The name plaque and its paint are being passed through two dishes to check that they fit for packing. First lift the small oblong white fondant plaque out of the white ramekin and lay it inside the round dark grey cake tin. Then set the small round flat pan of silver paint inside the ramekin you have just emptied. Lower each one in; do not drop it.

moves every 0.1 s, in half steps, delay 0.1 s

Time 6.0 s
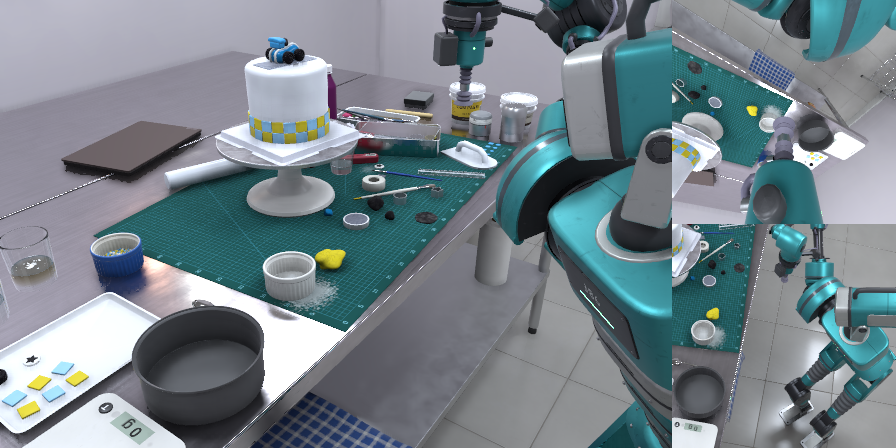C529 R542558436500600500515500401040e593536478

hold
R494504503500504500500e491504507
R487512506500508500500e478510515
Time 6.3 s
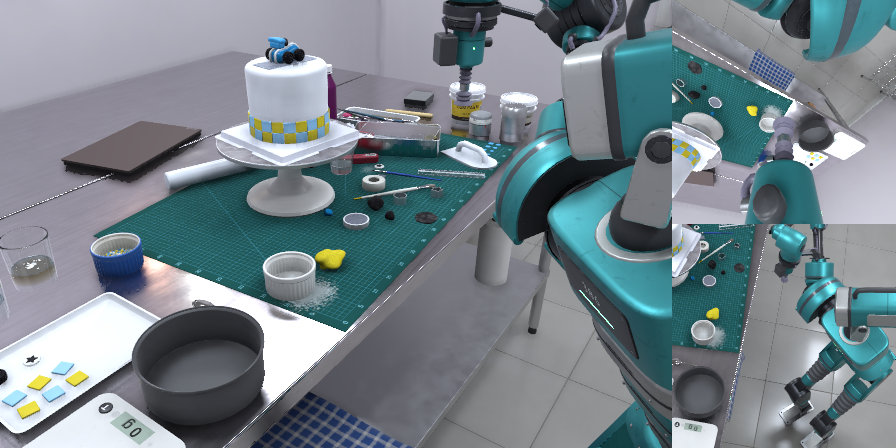C529 R542558436500600500514500401040e593536478

R471526512500514500500e463518525
R458538515500524500500e457520526
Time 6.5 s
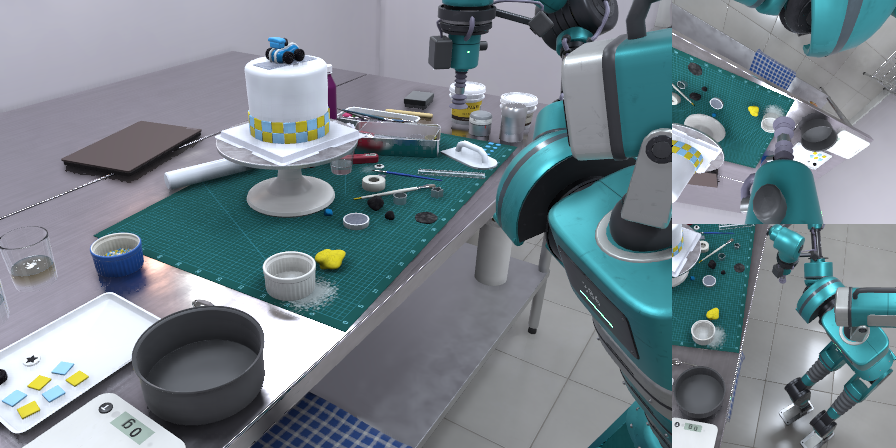C529 R540559437500600500511500401040e591537480

R448548519500530500500
R440554522500534500500
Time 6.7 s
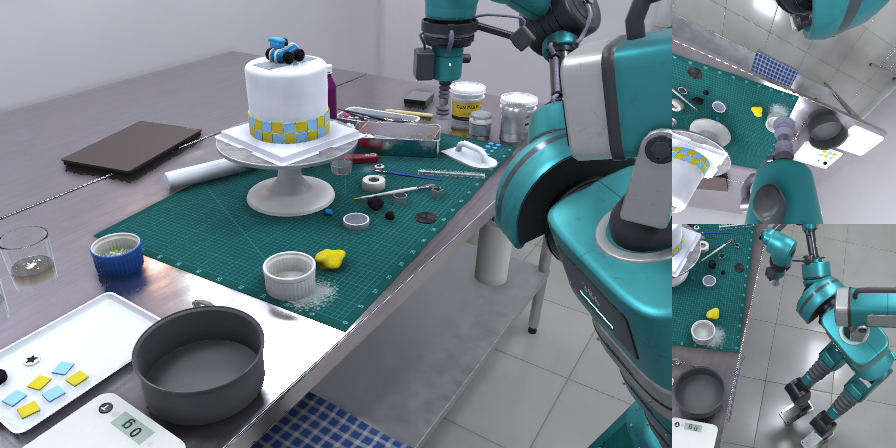C529 R535564439500600500500500400040e586539483

R436556524500536500500
R435558526500536502500
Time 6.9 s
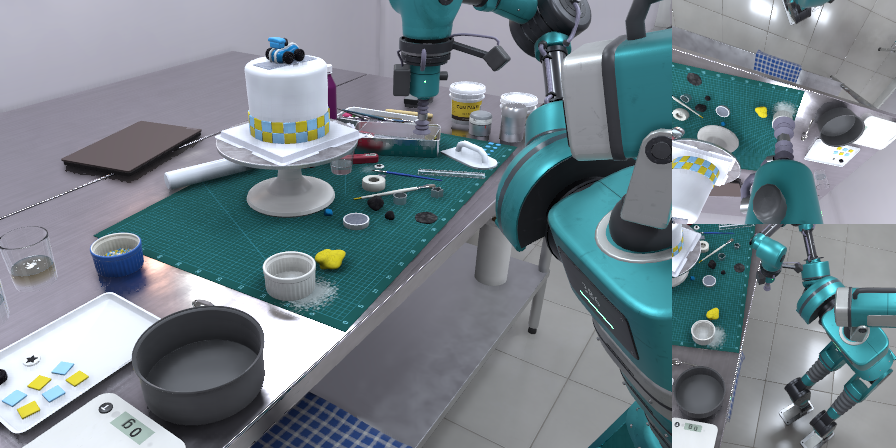C529 R528570441501600500487500401040e583540484

R435558526500536502500e467492496
R436556524500538502500
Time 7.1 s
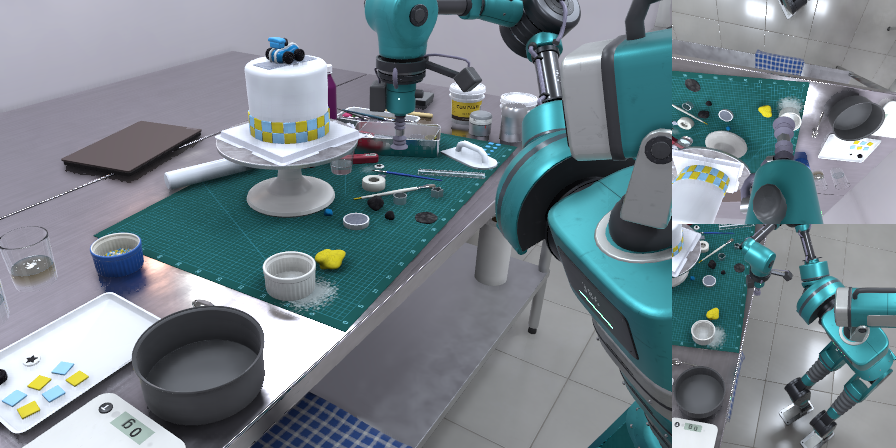C529 R521577444500600500473500404040e579540484

R436556524500538502500
R434558524500536502500
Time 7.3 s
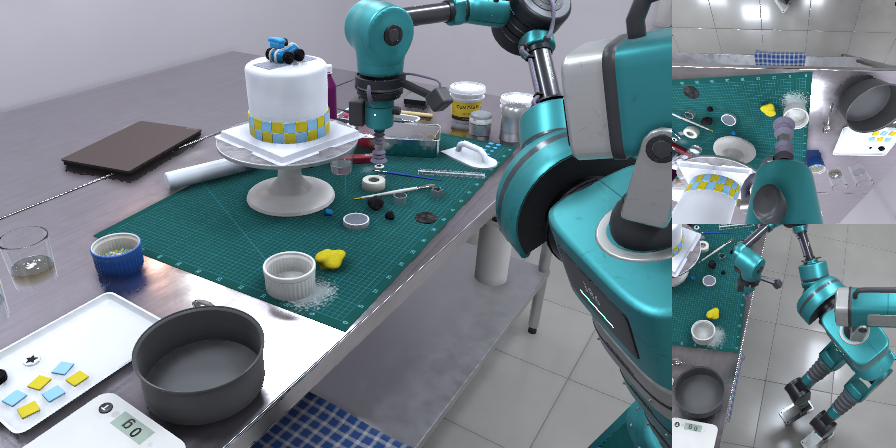C529 R514583447500600500460500408040e575539483

R434558524500536500500
R434558524500536502500
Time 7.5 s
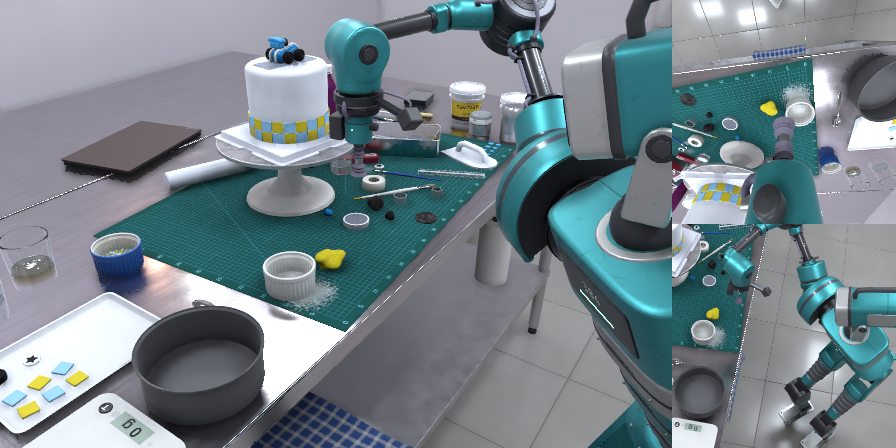C529 R507590450501600500448500415040e570538483

R434558524500538502500
R434558524500538502500
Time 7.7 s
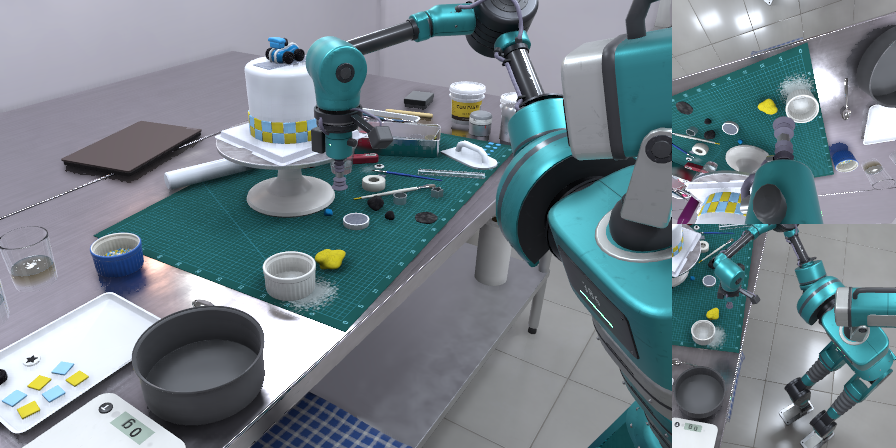C529 R499596452501600500436500423040e563539482

R436558524500536502500e442506485
R438562524500536502500e441510483
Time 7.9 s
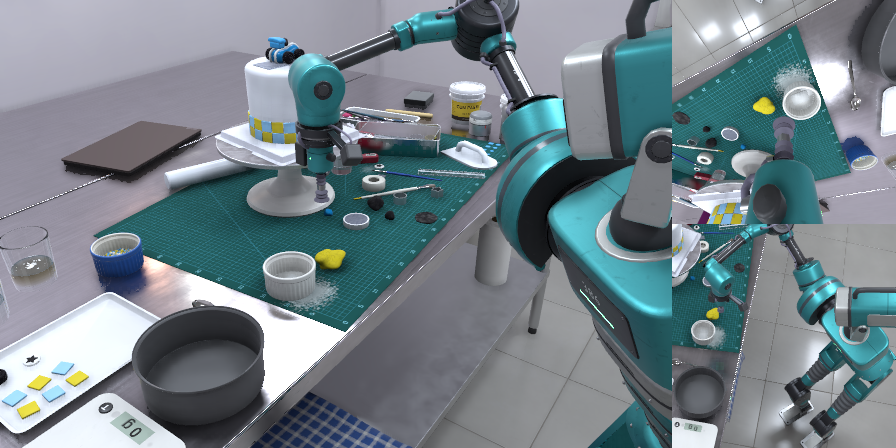C529 R492603455501600500426501433040e557540481

R446568521500536502500
R456572516500536502500
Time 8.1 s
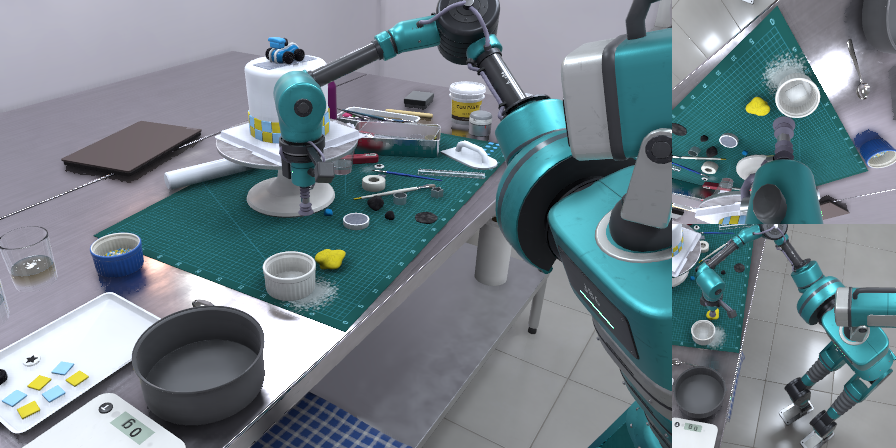C529 R486610458501600500417501444040e550541479

R467568512500534502500
R479560507500528502500
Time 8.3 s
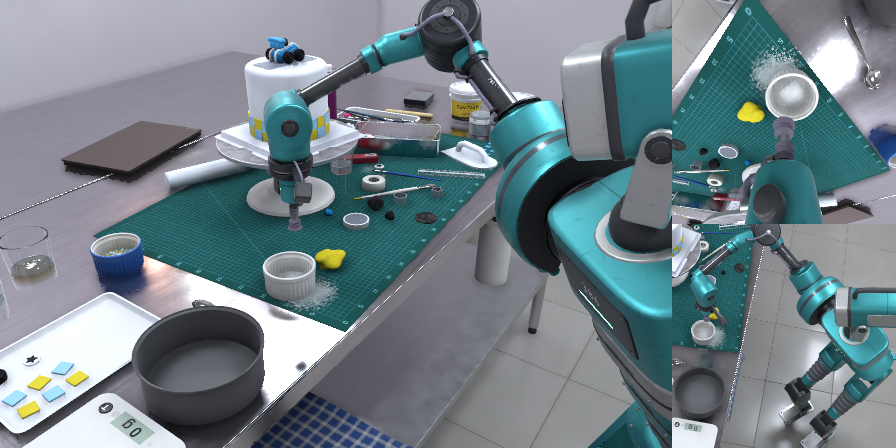C529 R482618459501600500410501456040e544543478

R490544503500518502500
R496528500500510502500
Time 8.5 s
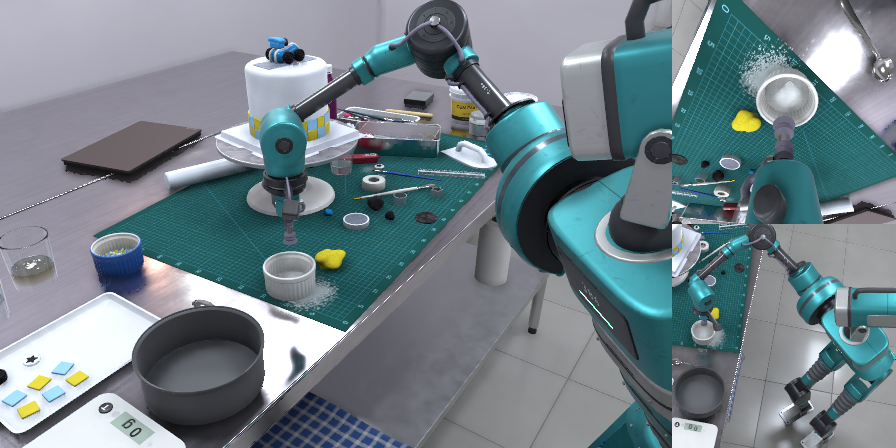C529 R480624460501600500407501464040e540546477

R498514500500506502500
R500506500
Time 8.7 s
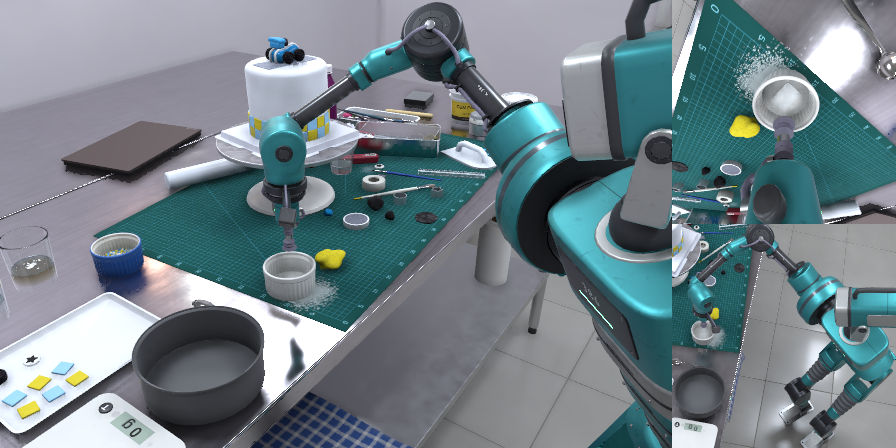C529 R480627460500600500406500467040e539547477

R500504500500502500500
hold
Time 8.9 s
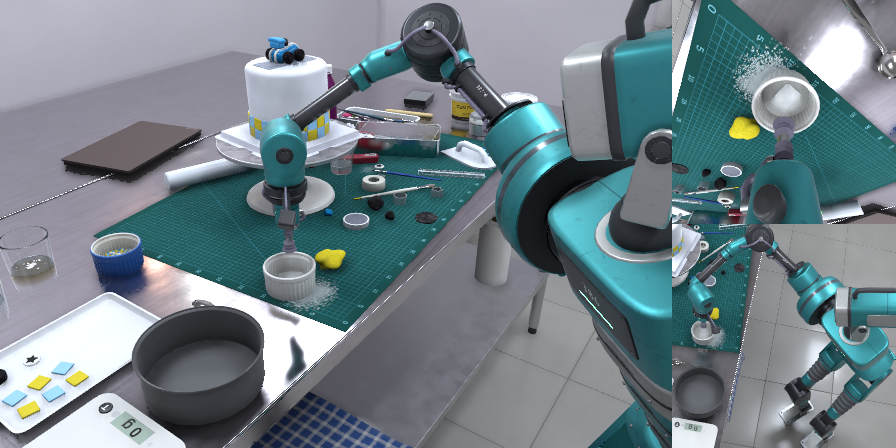C529 R480627460500600500405500468040e538547477

hold
R500502500
R500514500
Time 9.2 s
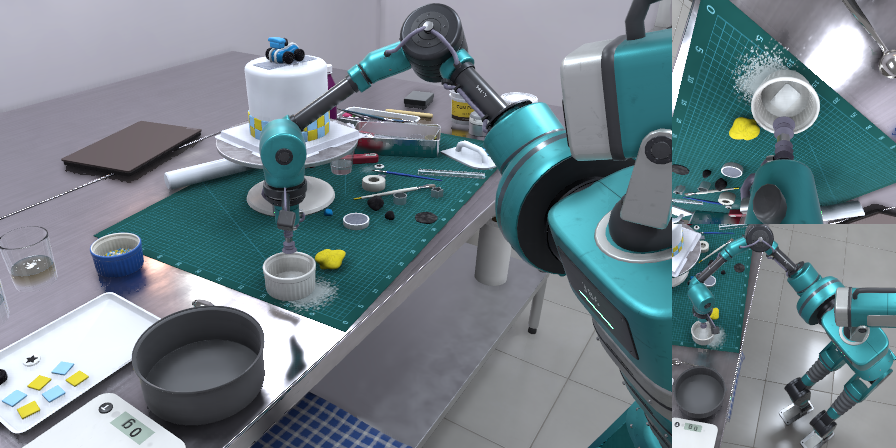C529 R479627460500600500405500469040e538547477

R498532498500500500460
R498552498
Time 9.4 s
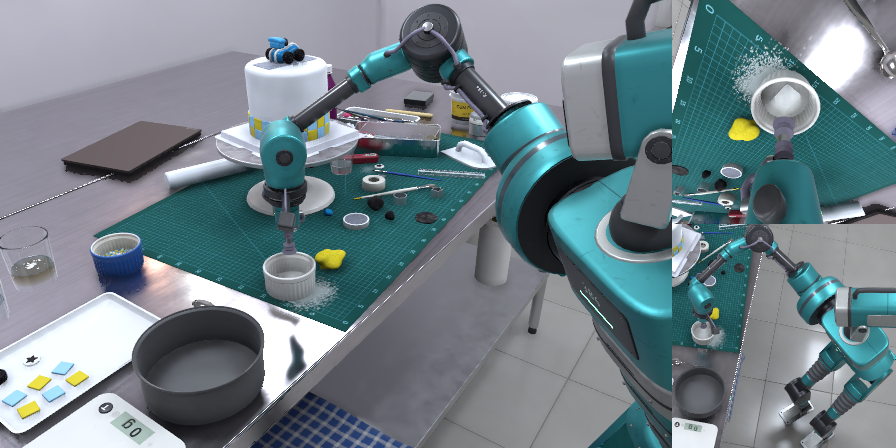C529 R479629460500600500405500469040e538548477

R498562500
R500550500
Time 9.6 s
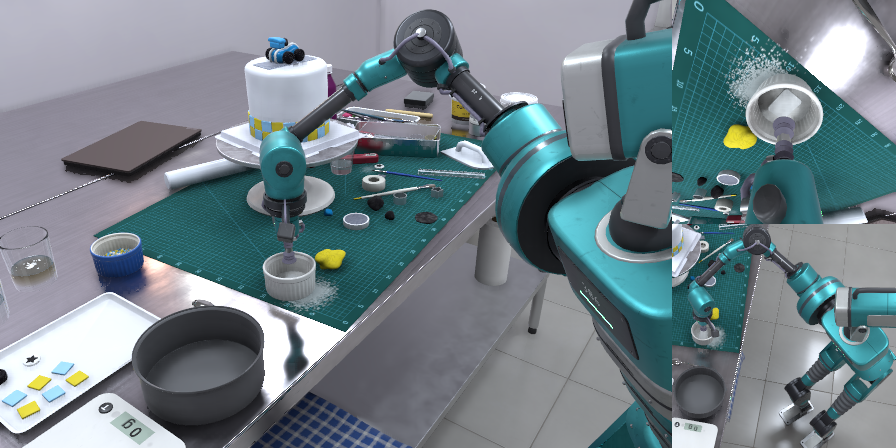C529 R479634460500600500405500469040e535550477

R500532500
R500522500
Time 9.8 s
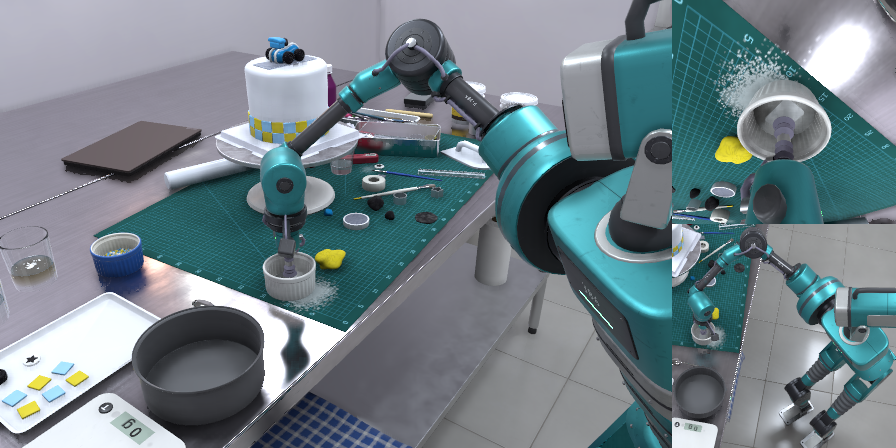C529 R479640460500600500405500469000e533553477

R500516500
R500508500
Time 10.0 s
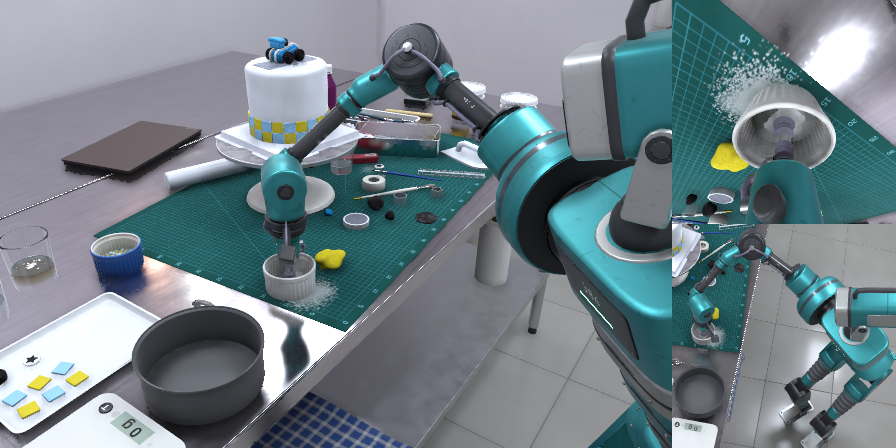C529 R479643460500600500405500469000e532554477

hold
hold
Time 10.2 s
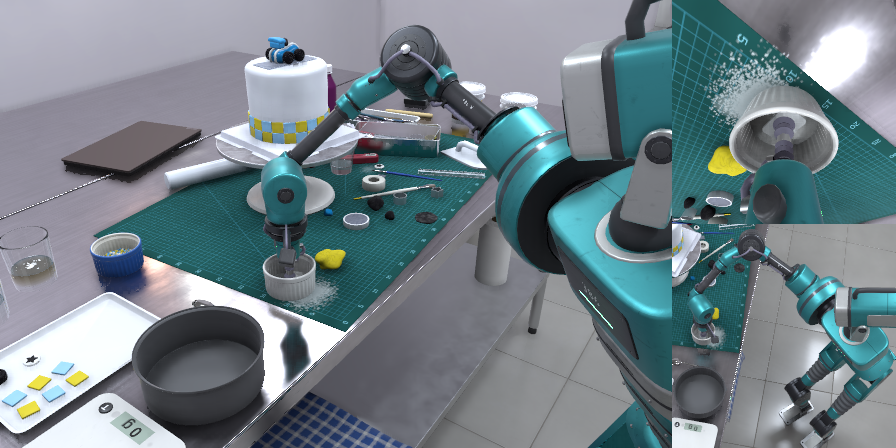C529 R479644460500600500405500469000e532554477

R500486500
R500468500e512480497
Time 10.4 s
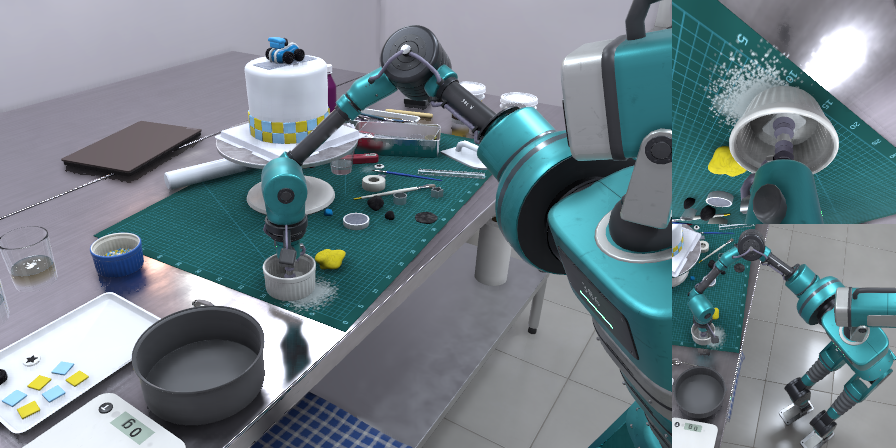C529 R479644460500600500405500469000e532555477

R500444496e520468496
R495424489e523462493
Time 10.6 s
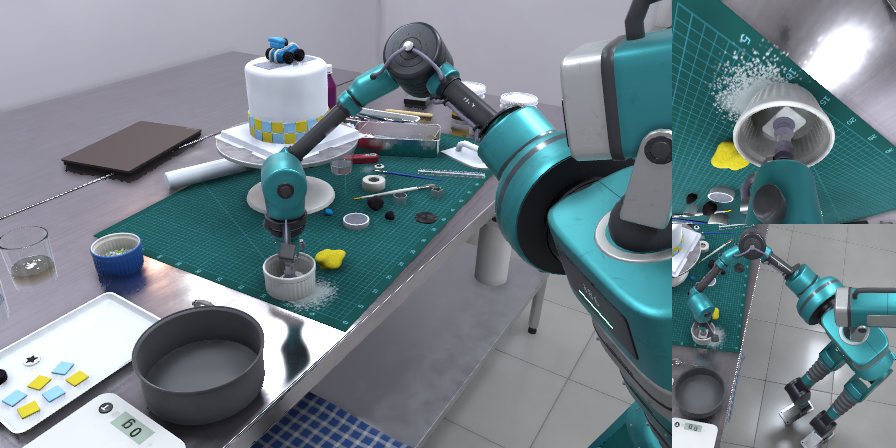C529 R479640460500600500405500469000e533553477

R486418469
R475424449
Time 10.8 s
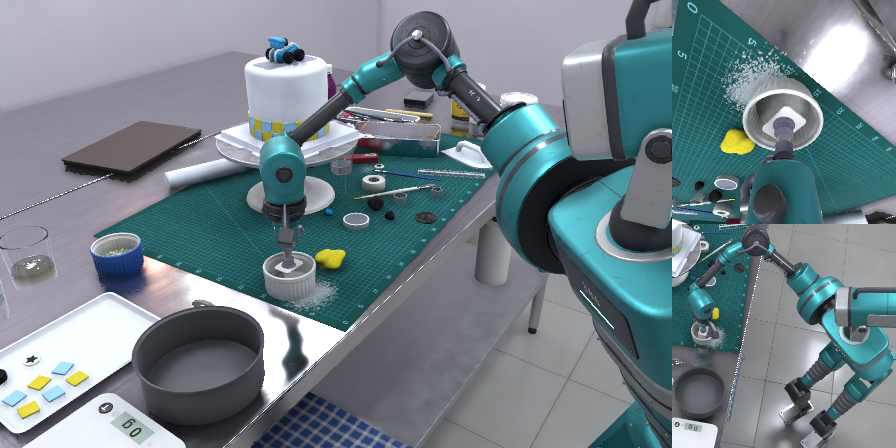C529 R479632459500600500405500469000e535548476

R465446426e473486465
R459474410e456512469
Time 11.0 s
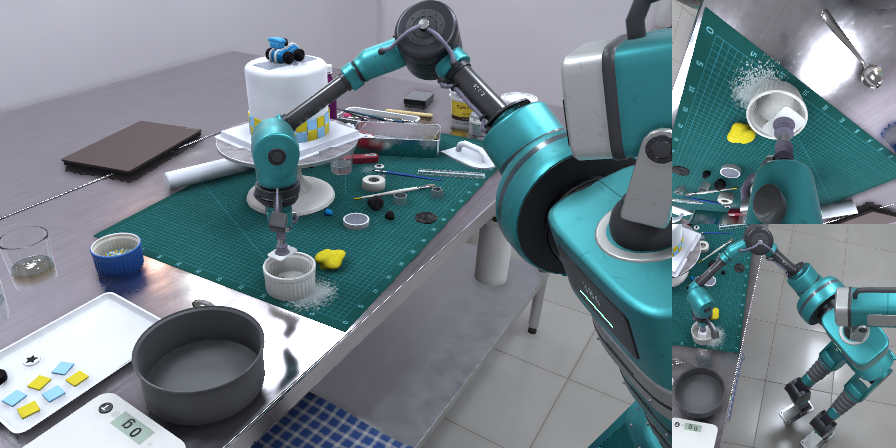C529 R476623453500600500405500469000e535544473

R454492405e445524464
R454498403e443530461
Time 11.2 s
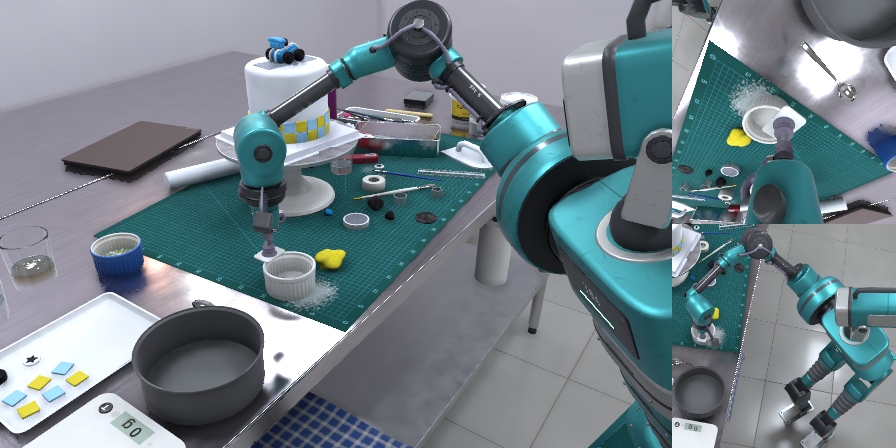C529 R472620443500600501405501469000e530545469

R454500403e442534455
R456502405e446536452
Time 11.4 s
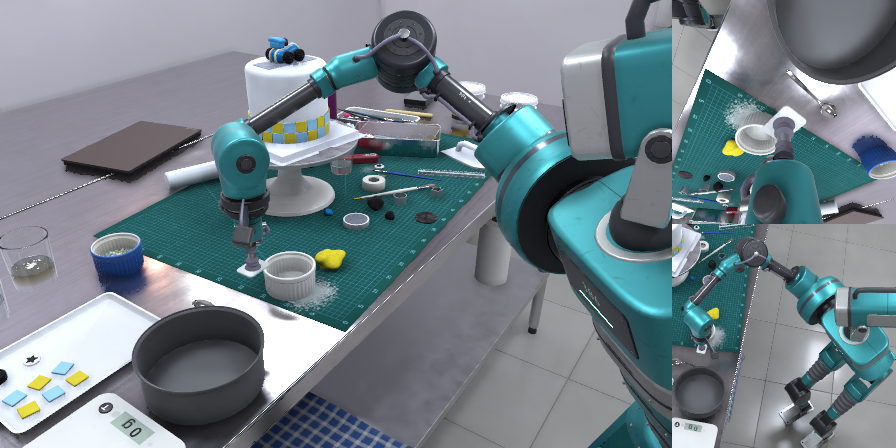C529 R466620433501600501405501469000e523549464

R459506412e450542454
R462510422e454546455
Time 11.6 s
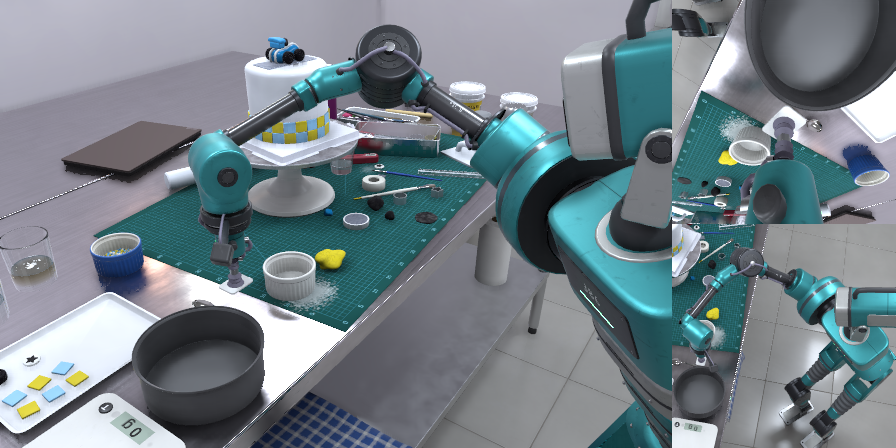C529 R462620422501600501405501469000e517553459

R473516447e466544470
R486516469e480534486
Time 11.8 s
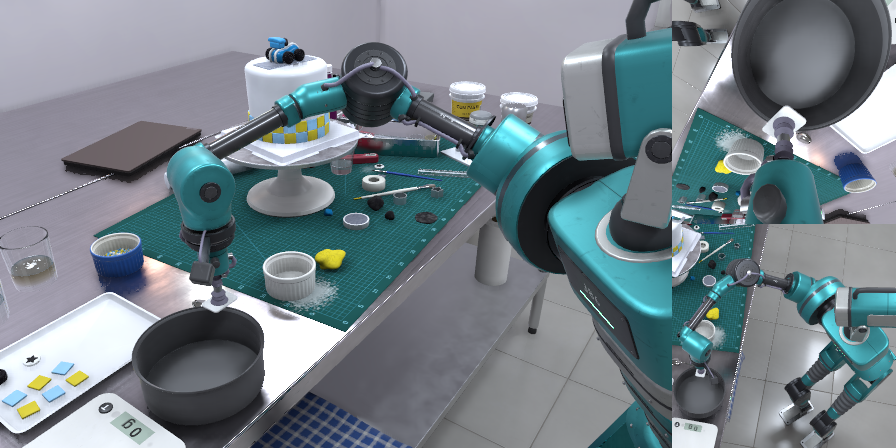C529 R457621413501600501405501469000e512558453

R494512487e490528499
R498506496
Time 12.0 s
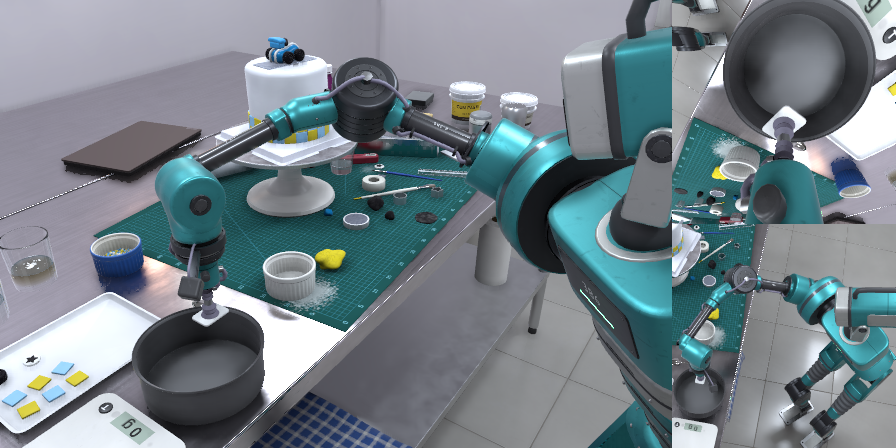C529 R456623410501600500405501469000e509562452

R500504500
hold
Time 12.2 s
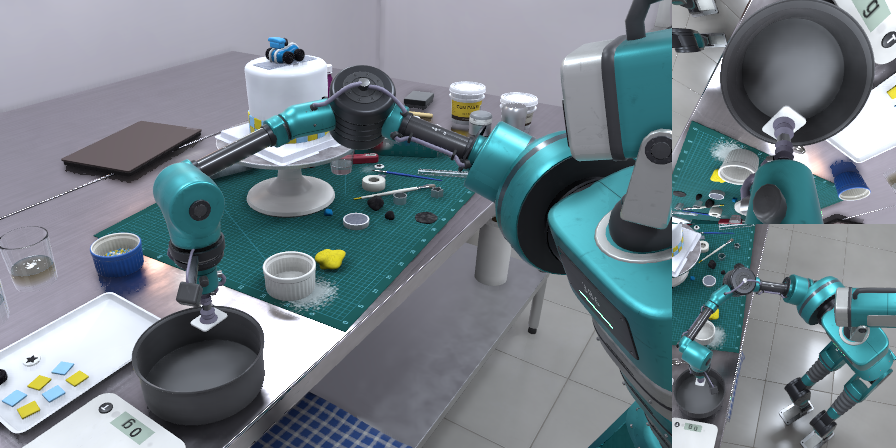C529 R455624409500600500405500469000e509564452

hold
R498514500
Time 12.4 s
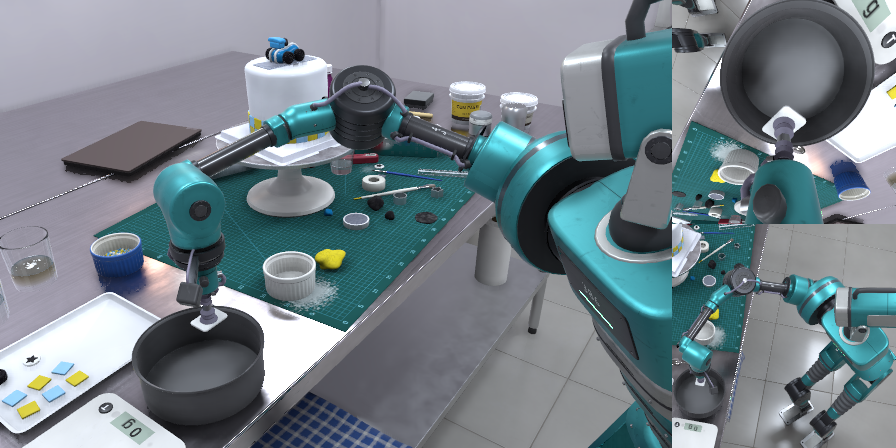C529 R455624409500600500405500469000e509564452

R496530500
R496550500
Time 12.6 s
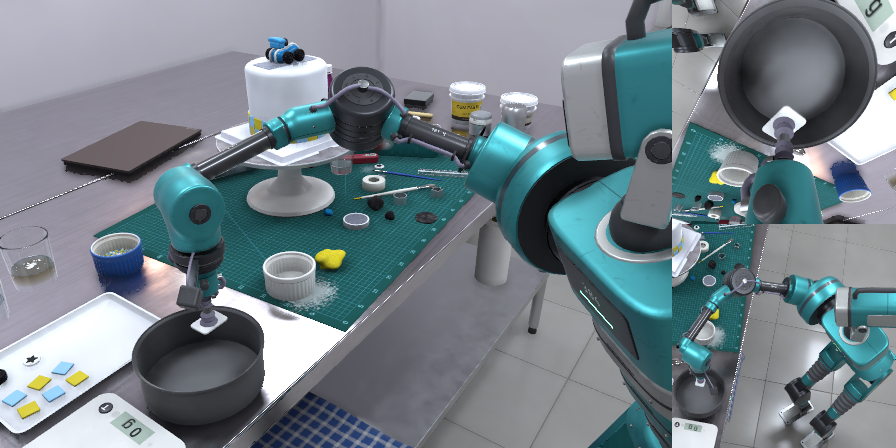C529 R455626409500600500405500469000e509564452

R498566500
R498568500
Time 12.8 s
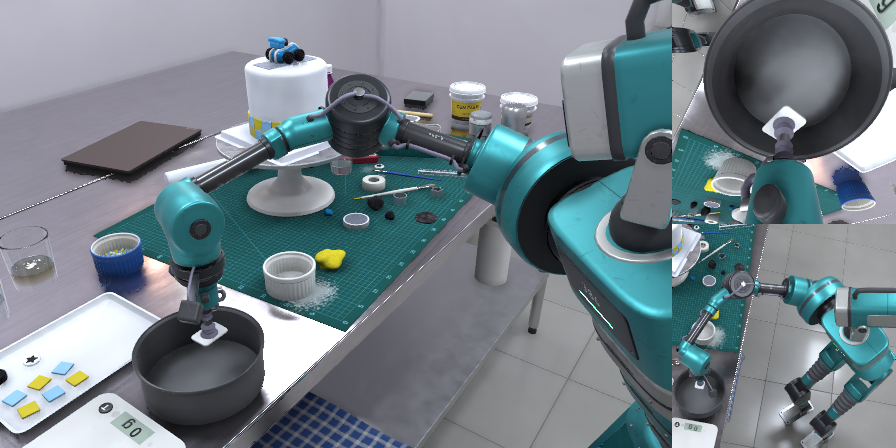C529 R455632409500600500405500469000e508567451

R498558500
R500542500e495536505
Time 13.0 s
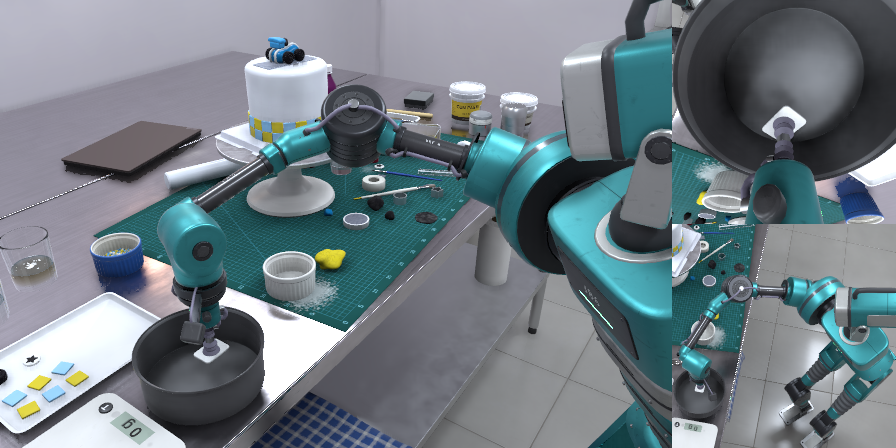C529 R454639409500600500405501469000e506570450

R500526500
R500516502
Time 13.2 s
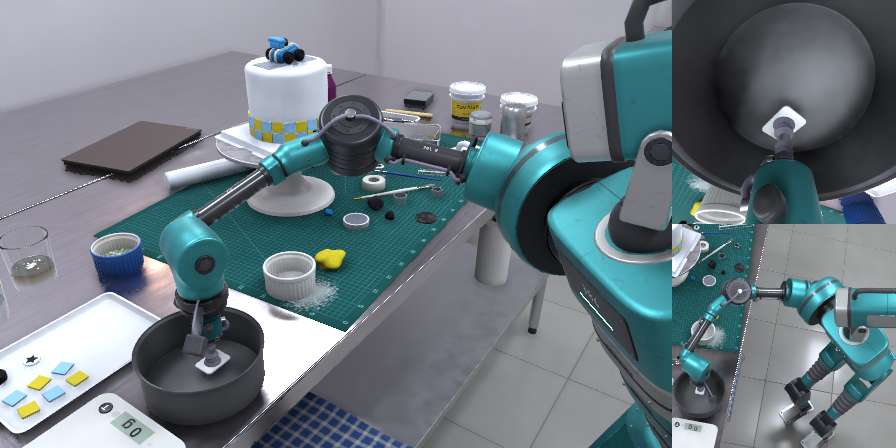C529 R455644409500600500405500468000e506574451

R500510500
R502508500
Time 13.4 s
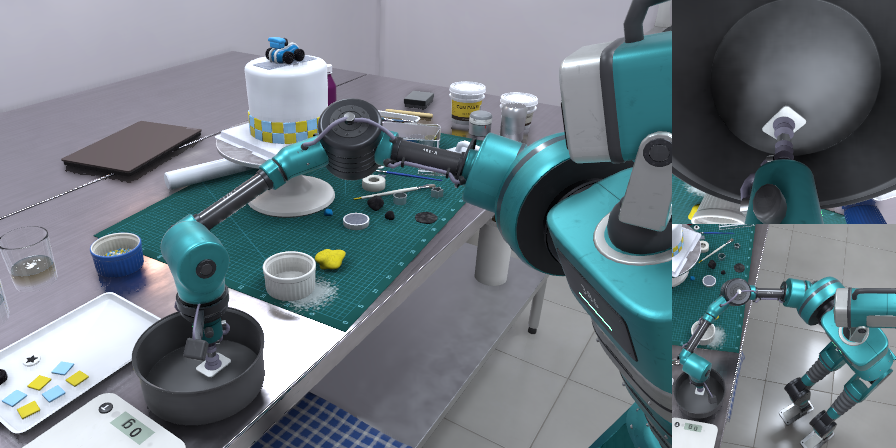C529 R454645409500600500405500469000e506575451

R500504500
hold
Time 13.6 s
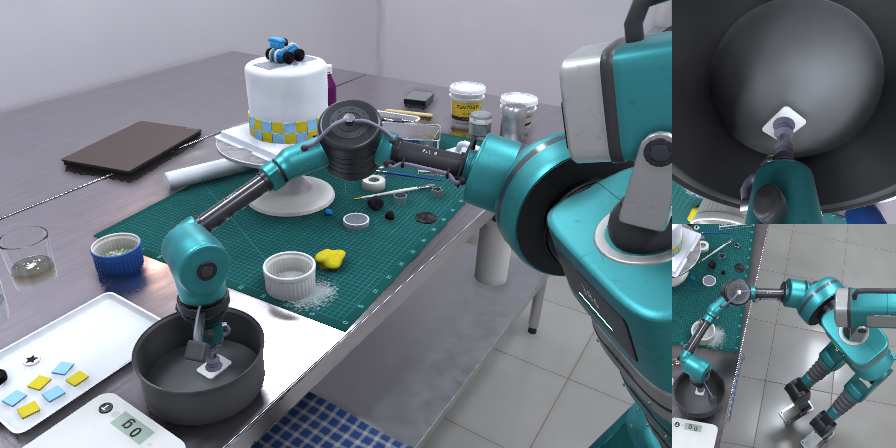C529 R455645409500600500405500469000e506576451

hold
R500502500500500500530
hold
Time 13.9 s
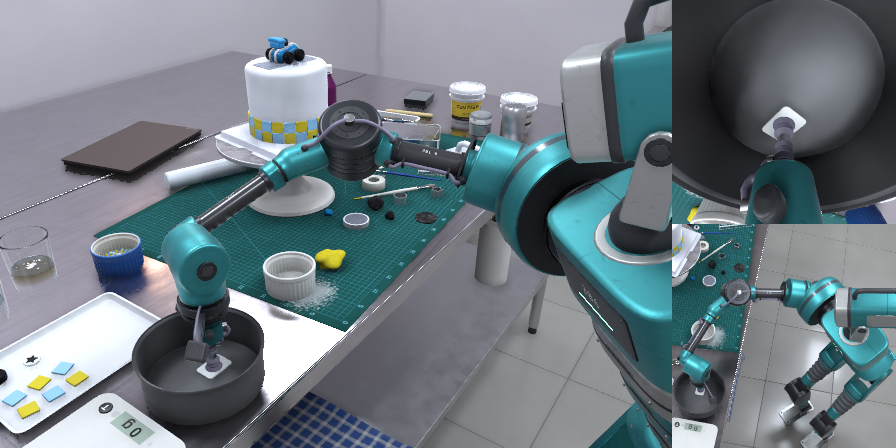C529 R455645409500600500405500469000e505576451

hold
hold
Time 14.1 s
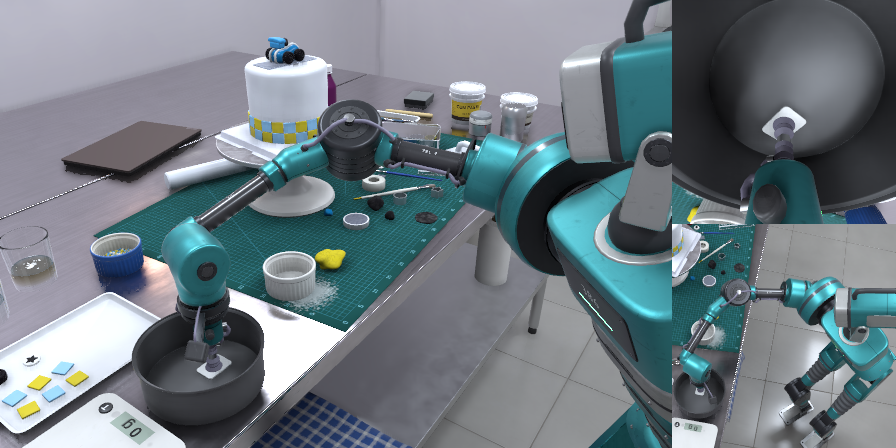C529 R455645409500600500405500469040e506576451

hold
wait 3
R500484500
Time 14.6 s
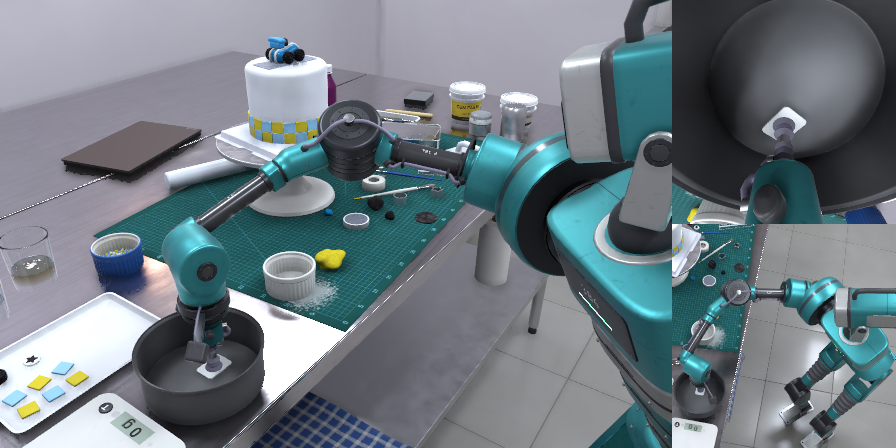C529 R455645409500600500405500469040e505576451

R500464500
R500438502
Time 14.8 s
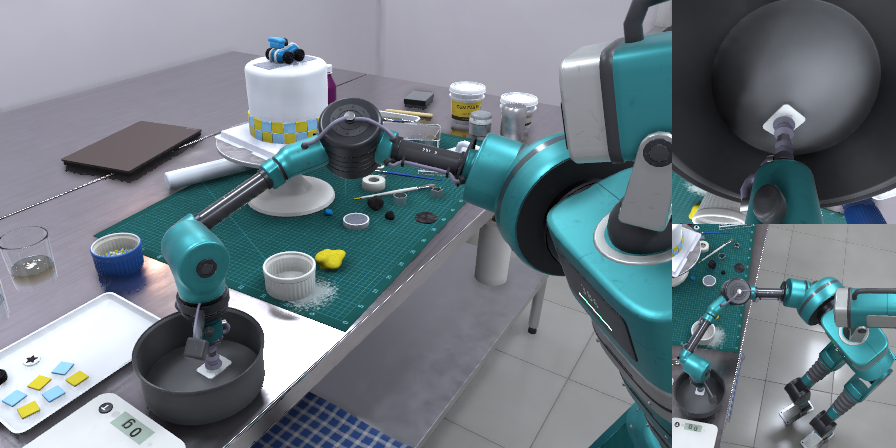C529 R455643409500600500405500469040e506575451

R505418507
R515414526e525464535
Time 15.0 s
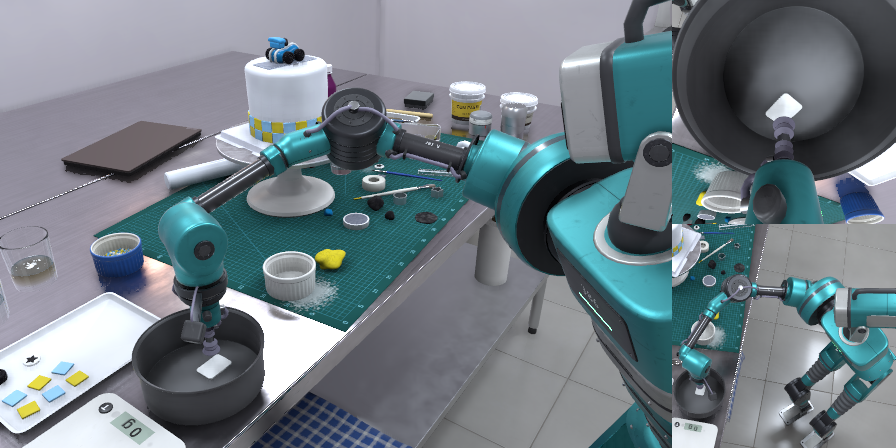C529 R455635410500600500405500469040e507572452

R526420547e534464550
R537446568e547472567
